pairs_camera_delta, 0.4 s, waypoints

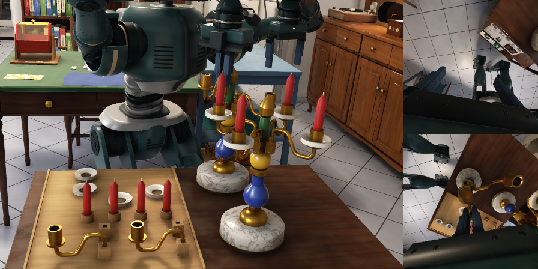R 48 -123 1061, -7 93 36, 82 25 -51, 7. L 249 -220 1415, -7 93 36, -82 16 -55, 110. Base. Camera 543, 7 -93 -36

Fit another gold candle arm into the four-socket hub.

R: position x=+4 y=+14 z=+13 rotation rx=+0.1 ry=+0.0 rz=-0.1 grip=-7 | L: position x=+0 y=+0 z=+0 | base forward=+0 left=+0 turn_left=+0.0
